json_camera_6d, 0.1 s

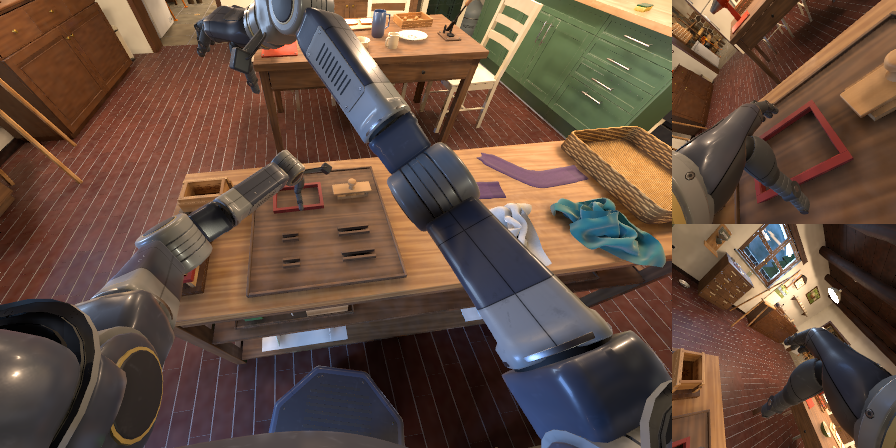R -214 -312 503, -33 15 93, -81 -54 -20, 96, tips 15 -12 123, 21 106 124, 4 106 125, -13 107 122, -28 104 102. L -124 -109 862, 0 60 80, 15 79 -59, 96, tips 15 30 113, 21 -121 114, 4 -122 115, -12 -122 111, -29 -119 91. Base. Camera 672, 0 -60 -80
{"right": {"position": [-0.214, -0.312, 0.503], "rotation": [-0.477, 0.827, -0.299, -0.814, -0.543, -0.204], "gripper": 0.096, "thumb": [0.015, -0.012, 0.123], "index": [0.021, 0.106, 0.124], "middle": [0.004, 0.106, 0.125], "ring": [-0.013, 0.107, 0.122], "little": [-0.028, 0.104, 0.102]}, "left": {"position": [-0.124, -0.109, 0.862], "rotation": [0.989, -0.118, 0.089, 0.148, 0.793, -0.591], "gripper": 0.096, "thumb": [0.015, 0.030, 0.113], "index": [0.021, -0.121, 0.114], "middle": [0.004, -0.122, 0.115], "ring": [-0.012, -0.122, 0.111], "little": [-0.029, -0.119, 0.091]}, "base": [0.000, 0.000, 0.000]}

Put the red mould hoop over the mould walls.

{"right": {"position": [-0.214, -0.312, 0.503], "rotation": [-0.477, 0.827, -0.299, -0.814, -0.543, -0.204], "gripper": 0.096, "thumb": [0.015, -0.012, 0.123], "index": [0.021, 0.106, 0.124], "middle": [0.004, 0.106, 0.125], "ring": [-0.013, 0.107, 0.122], "little": [-0.028, 0.104, 0.102]}, "left": {"position": [-0.124, -0.100, 0.873], "rotation": [0.989, -0.119, 0.088, 0.148, 0.794, -0.589], "gripper": 0.096, "thumb": [0.015, 0.028, 0.114], "index": [0.021, -0.120, 0.115], "middle": [0.004, -0.120, 0.117], "ring": [-0.012, -0.121, 0.113], "little": [-0.028, -0.117, 0.092]}, "base": [0.000, 0.000, 0.000]}
